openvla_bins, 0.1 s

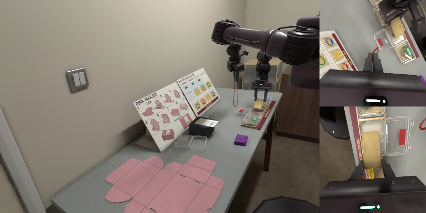R 673 -47 1319, 5 96 28, -79 -14 60, 45. L 498 -178 1280, 29 77 56, 33 47 -82, 3. Base. Camera 605, -11 -93 -36

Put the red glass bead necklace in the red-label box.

124 133 127 128 128 128 96 128 128 128 128 128 128 0 128 128 128
